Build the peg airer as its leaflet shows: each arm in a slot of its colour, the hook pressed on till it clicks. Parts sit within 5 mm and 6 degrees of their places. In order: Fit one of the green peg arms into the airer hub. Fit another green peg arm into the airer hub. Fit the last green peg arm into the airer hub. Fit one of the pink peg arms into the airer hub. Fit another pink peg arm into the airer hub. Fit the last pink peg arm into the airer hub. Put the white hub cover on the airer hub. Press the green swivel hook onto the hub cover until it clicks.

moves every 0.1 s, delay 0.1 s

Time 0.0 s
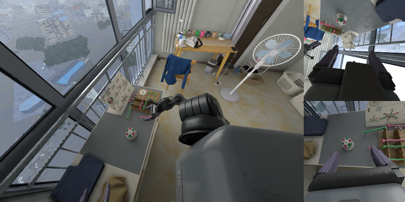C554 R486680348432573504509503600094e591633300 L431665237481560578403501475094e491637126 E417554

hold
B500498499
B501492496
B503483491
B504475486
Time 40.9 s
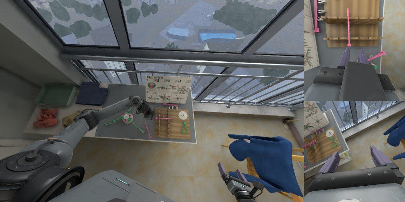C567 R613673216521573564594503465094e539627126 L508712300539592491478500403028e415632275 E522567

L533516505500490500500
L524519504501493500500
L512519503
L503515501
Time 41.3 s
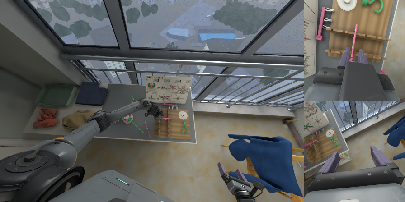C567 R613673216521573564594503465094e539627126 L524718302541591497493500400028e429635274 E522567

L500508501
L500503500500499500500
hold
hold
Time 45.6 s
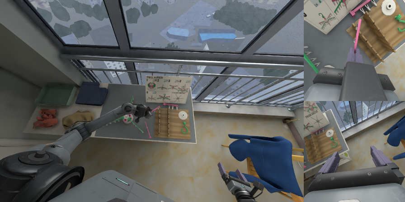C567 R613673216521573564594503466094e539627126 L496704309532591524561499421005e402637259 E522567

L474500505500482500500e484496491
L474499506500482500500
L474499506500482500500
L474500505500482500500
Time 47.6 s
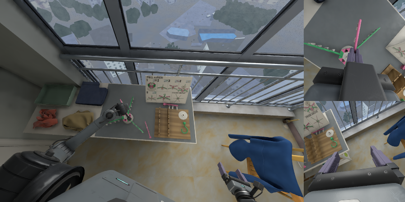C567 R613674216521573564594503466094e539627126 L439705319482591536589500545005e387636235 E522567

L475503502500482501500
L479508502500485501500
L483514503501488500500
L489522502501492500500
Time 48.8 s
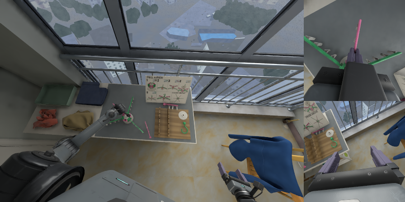C567 R613674216521573564594503466094e539627126 L423724321469591527566500575005e391637239 E522567

hold
L500501501
L500502501
L500502501
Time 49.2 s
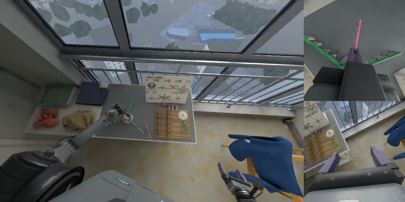C567 R613674216521573564594503466094e539627126 L423724321469591527566500575005e391637239 E522567

L500503500
L500503500
L500503500
L500505500
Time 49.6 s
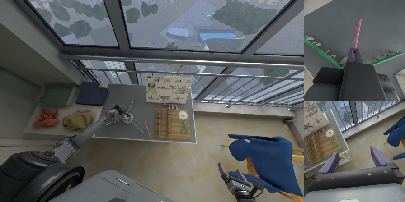C567 R613674216521573564594503466094e539627126 L423725321469591527566500575005e391638239 E522567

L500507500
L500510500
L500512500
L500512500
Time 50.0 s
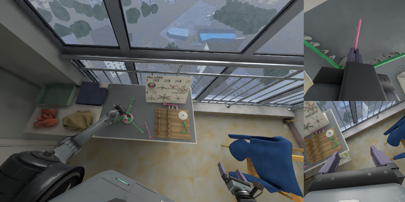C567 R613674216521573564594503466094e539627126 L423729321469591527566500575005e392638240 E522567

L500510501
L500506500
hold
hold
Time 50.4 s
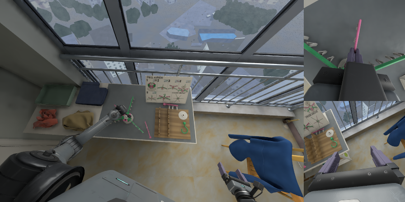C567 R613674216521573564594503466094e539627126 L423733321470591527566500575005e394639242 E522567

L500501499500500500523
hold
hold
hold
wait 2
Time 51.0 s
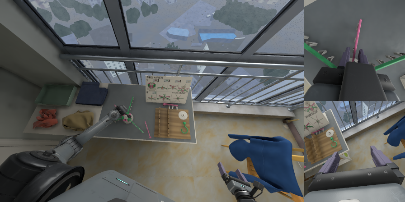C567 R613674216521573564594503466094e539627126 L423733321470591527566500575028e394639241 E522567

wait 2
L500498500
L500491500
L500483500
L501473499
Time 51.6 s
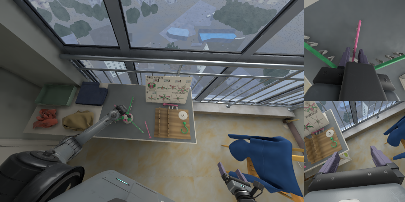C567 R613674216521573564594503466094e539627126 L423732321470591527566500575028e393638241 E522567

L504466498500501500500
L511467492500503500500
L519472487500504500500
L529479480500506500500
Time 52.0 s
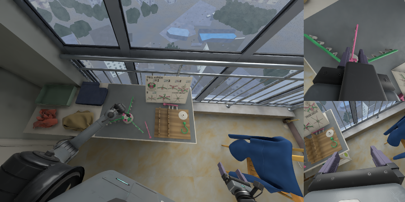C567 R613674216521573564594503466094e539627126 L426718319470591528568500573028e390637236 E522567

L536486475499507500500
L539491473499508500500
L541493473500509500500
L541496472500509500500
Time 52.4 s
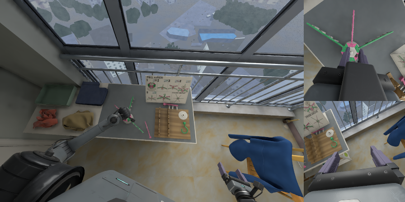C567 R613674216521573564594503466094e539627126 L441711309474592530575500566028e387635238 E522567

L541498472499509500500
L542500472499509499500
L542501472499508499500
L541503471499508500500
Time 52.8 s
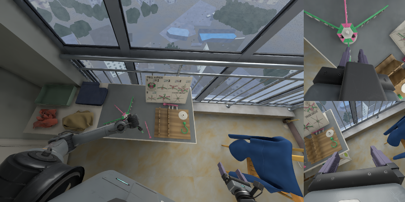C567 R613674216521573564594503465094e539627126 L459709297478592533584500555028e389634248 E522567

L542505471499509500500
L542506471499509499500
L540509472499509499500
L535513476499508500500
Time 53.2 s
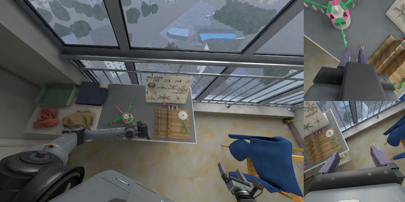C567 R613674216521573564594503465094e539627126 L477711284483592535590500543028e399637257 E522567

L529517480499506500500
L520521486499504499500
L512524491
L505521497500501500500
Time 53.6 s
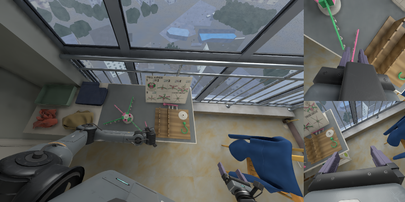C567 R613673216521573564594503465094e539627126 L490719275487592536594500535028e411640259 E522567

L501515499e506500503
L499508500
hold
hold
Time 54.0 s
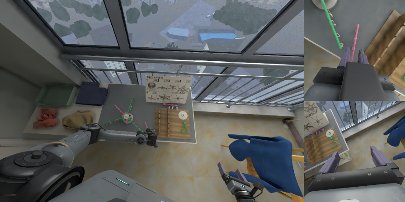C567 R613674216521573564594503466094e539627126 L491726274487592536594500534028e415641260 E522567

hold
L500506500
L500513500
L500517499
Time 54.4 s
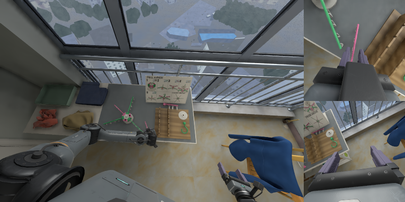C567 R613674216521573564594503466094e539627126 L491727274487592536594500534028e415641259 E522567

L500518500
L500516500
L500511500
L500505500
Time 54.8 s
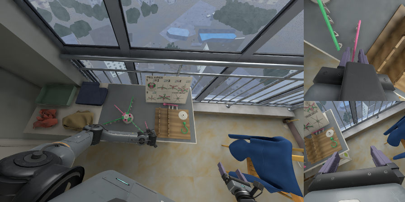C567 R613674216521573564594503466094e539627126 L491734274487592536594500534028e418642259 E522567

hold
hold
L500500500500500500472
hold
hold
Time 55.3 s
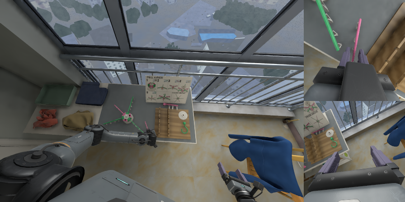C567 R613674216521573564594503466094e539627126 L491736274487592536594500534028e419642258 E522567

hold
hold
hold
hold
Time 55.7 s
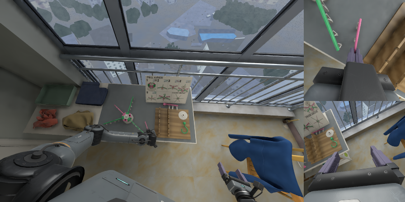C567 R613674216521573564594503466094e539627126 L491736274487592536594500534005e419642258 E522567

hold
L500492500
L500482500
L500471500
L500463500
